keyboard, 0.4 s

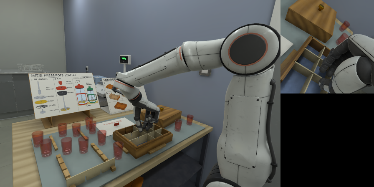R 39 346 700, 3 100 3, 76 -4 65, 12, tips 21 50 176, 34 83 178, 9 83 178, -14 57 92, -31 57 81. Base. Camera 1278, 1 23 97, 100 -6 0

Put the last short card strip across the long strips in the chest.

> a16 r54 s24 q3 little 0 -1 3
